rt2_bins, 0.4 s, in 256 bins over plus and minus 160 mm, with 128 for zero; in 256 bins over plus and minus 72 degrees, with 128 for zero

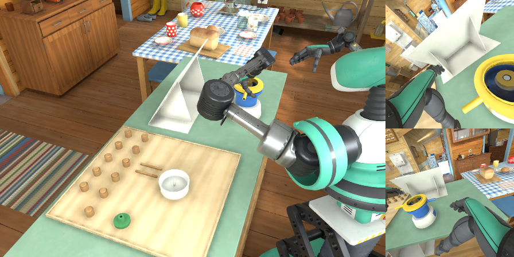R 637 -200 201, -28 71 -65, 92 39 4, 96, tips 15 -12 123, 21 106 124, 4 106 125, -13 107 122, -28 104 102. L 560 189 172, 2 -2 -100, -65 -76 0, 96, tips 15 37 106, 21 -130 107, 4 -131 108, -13 -131 104, -31 -125 83. Base. Camera -385 715 858, 73 -27 -63, -35 -94 0

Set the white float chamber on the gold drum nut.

0 128 128 128 128 128 128 0 128 128 128 128 128 128 128 128 128 128 128 128 128 128 128 83 189 118 128 129 104 0 128 128 128 128 128 128 128 128 128 128 128 128 128 128 128 128 128 128
